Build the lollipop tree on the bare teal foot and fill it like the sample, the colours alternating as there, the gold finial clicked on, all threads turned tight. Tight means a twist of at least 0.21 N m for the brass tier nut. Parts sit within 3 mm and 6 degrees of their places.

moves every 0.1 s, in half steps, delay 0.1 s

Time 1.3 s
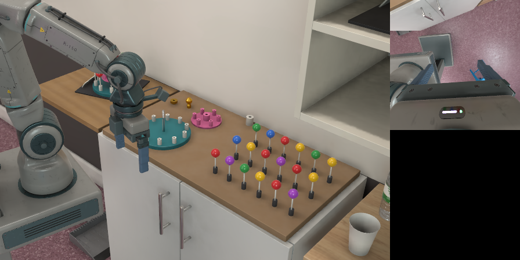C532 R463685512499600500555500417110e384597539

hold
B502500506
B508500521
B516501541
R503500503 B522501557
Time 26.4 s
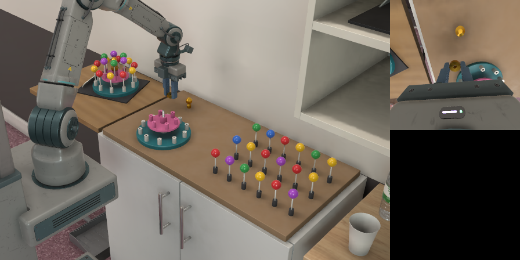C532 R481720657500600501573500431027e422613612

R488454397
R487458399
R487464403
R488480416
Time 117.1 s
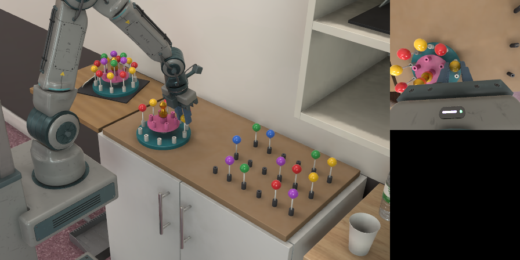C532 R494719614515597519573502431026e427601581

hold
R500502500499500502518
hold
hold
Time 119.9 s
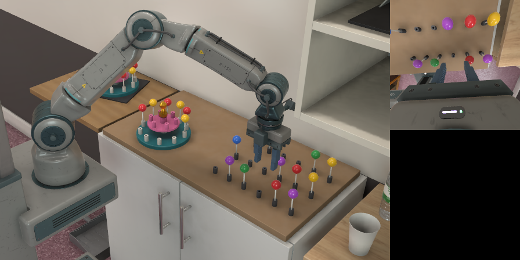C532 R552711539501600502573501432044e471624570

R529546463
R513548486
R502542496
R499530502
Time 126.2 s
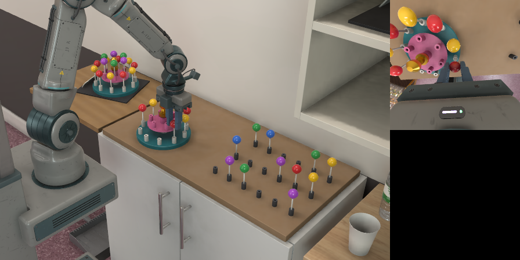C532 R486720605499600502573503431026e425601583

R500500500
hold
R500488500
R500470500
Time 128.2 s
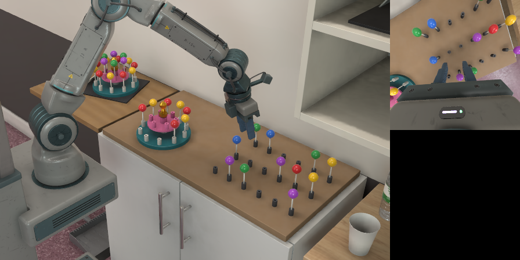C532 R543704569524597508540498408036e451610580

R600508434506518487500
R600508434505518489500
R600510434506518487500
R599512436506518487500
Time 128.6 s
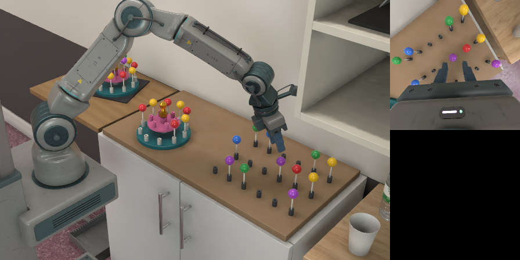C532 R563706555533594507528498404036e465620576

R591524441506518487500
R579540449503518488500
R556552465502514490500
R529556484502508494500
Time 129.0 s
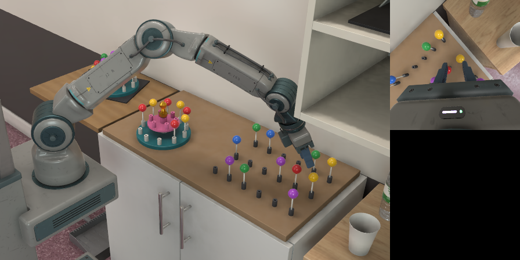C532 R581711543541591506516499401036e478632569

R508550497502504496500
R500540500
R499526502
hold
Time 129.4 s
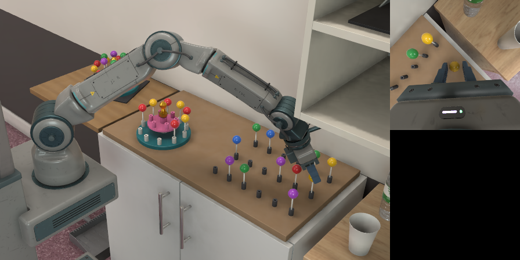C532 R585722541544590505512500401036e483638567

hold
hold
R500500500
R500500500500500500485
hold
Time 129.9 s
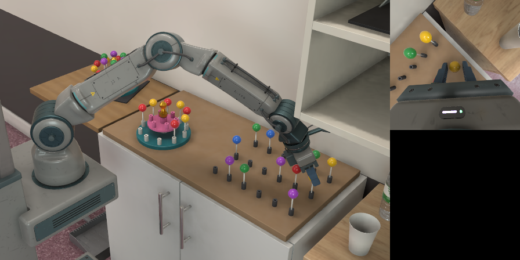C532 R585722541544590505512500401036e483638567

hold
hold
R500498500
R500482500500500500495
R500460500500498500500e492490508
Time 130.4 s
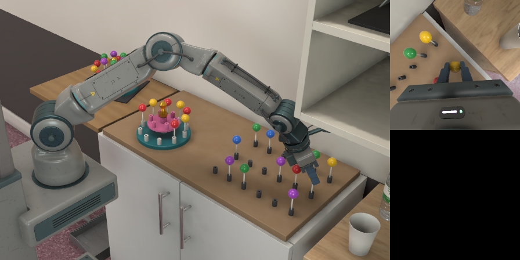C532 R585722541544590505512500401026e483638567

R499430502500490500500
R495410507500480500500
R482396512500472500500
R462396523502468501500
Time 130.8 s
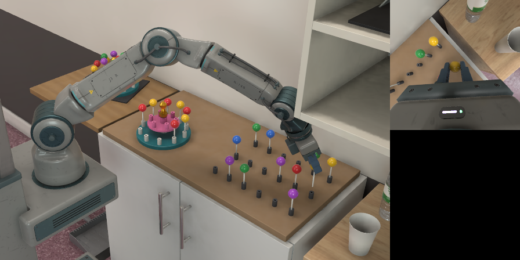C532 R585710542543590508518500402026e480634567

R437414540502464501500
R414440552502464501500
R400468559499464502500
R394486563499464502500
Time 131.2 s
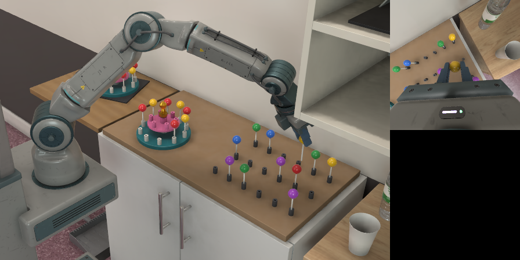C532 R574693548540590518541501409026e469621566

R392496562501462503500
R392498564501462503500
R392496562501464503500
R392496564499464502500
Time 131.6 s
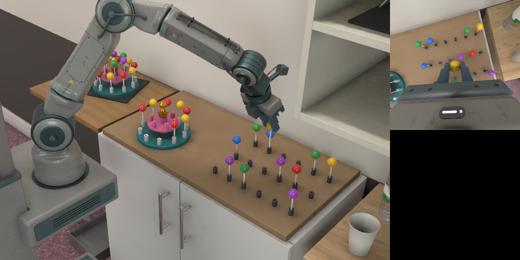C532 R550691562533590529565501424026e448607566

R391496562502464501500
R391498562502462501500
R392498562501464503500
R392496562499464502500
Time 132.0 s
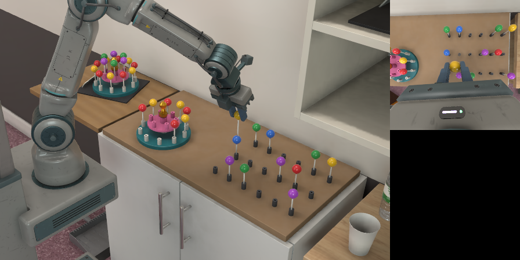C532 R530690573526590536580501440026e436601565

R391496562499464502500
R390496559499462502500
R391496560501464503500
R392496562501464503500
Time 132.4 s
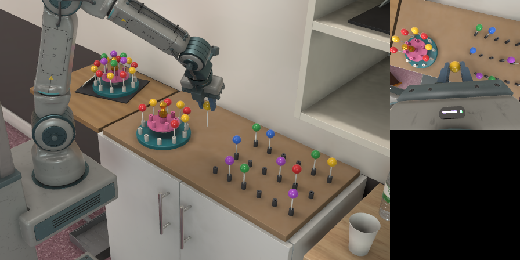C532 R509689586515590541592502462026e421597563

R391498562501464503500
R394506559499462502500
R401530553499462502500
R415556546499464502500
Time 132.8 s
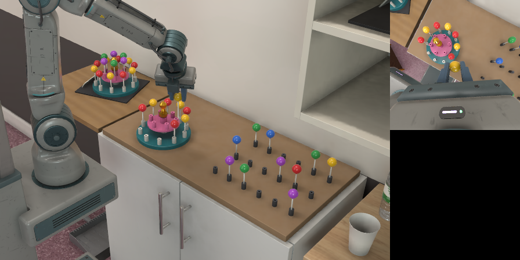C532 R487689598504590544599502486026e408596560

R443574532501468503500
R469578515502474501500
R489564504500484500500
R497542501
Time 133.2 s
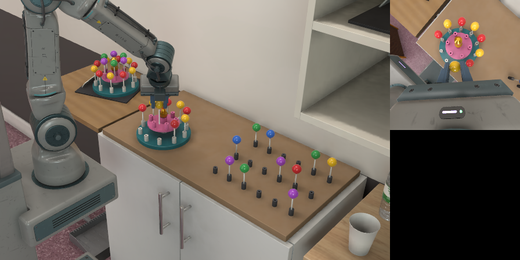C532 R474704605492590544599503511026e413596563

R500518500
hold
hold
R500500500
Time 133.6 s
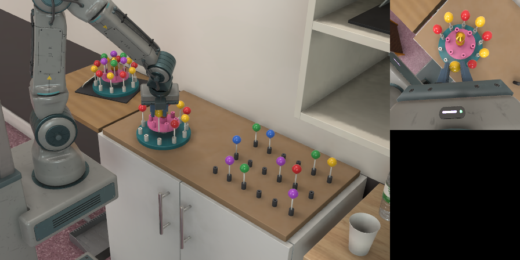C532 R474708605492590543599503512026e415596564

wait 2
R499506497
R500514496499500497500
R500522496
R499524497499500497500
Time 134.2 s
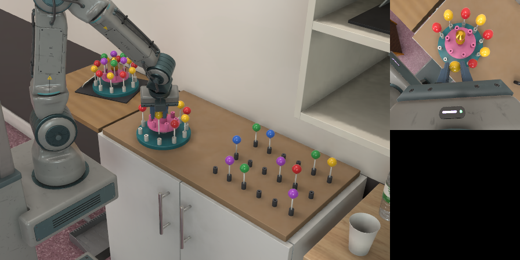C532 R474710604493590543599502512026e415596564

R500524500
R500524500
R500526500
R500526500
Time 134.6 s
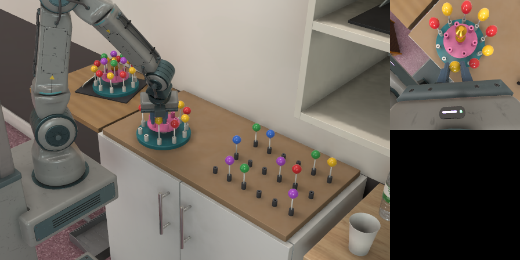C532 R473715604493590542599502512026e419597566

R500524500
R500516500
R501508498
hold
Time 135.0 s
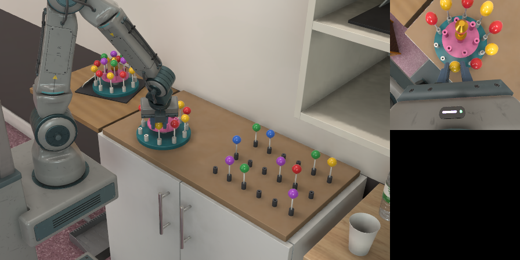C532 R473719604493590542599502512026e423598567

R500502500
hold
hold
R500500500500500500500
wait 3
R500500500500500500511
